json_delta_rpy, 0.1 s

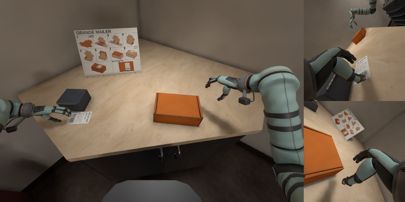R 480 -271 173, 22 13 -97, 84 48 25, 63, tips 12 1 105, 17 77 105, 3 77 105. L 429 436 46, 13 -40 -91, -28 86 -42, 50, tips 13 -8 105, 17 -70 105, 4 -70 105. Base. Head 0 45. Camera 104 1 533, 67 0 -74, 0 -100 0

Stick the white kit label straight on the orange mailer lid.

{"left": {"position": {"x": -0.5, "y": 0.3, "z": -1.2}, "rotation": {"roll": -0.4, "pitch": -0.2, "yaw": 0.0}, "grip": 0.58, "thumb": {"thumb_x": 0.2, "thumb_y": 4.0, "thumb_z": -0.1}, "index": {"index_x": 0.0, "index_y": -2.1, "index_z": -0.2}, "middle": {"middle_x": 0.0, "middle_y": 1.4, "middle_z": 0.0}}}
